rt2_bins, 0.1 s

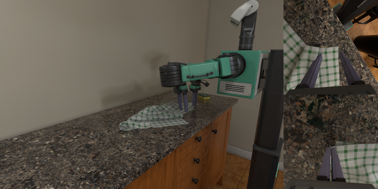R 368 -156 33, 0 0 -100, 12 99 0, 3. L 305 119 78, -18 -3 -98, -85 50 14, 50. Camera -171 1014 405, 65 -72 -24, -75 -67 0

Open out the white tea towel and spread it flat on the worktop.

0 128 128 128 128 128 128 238 127 128 117 114 129 129 96
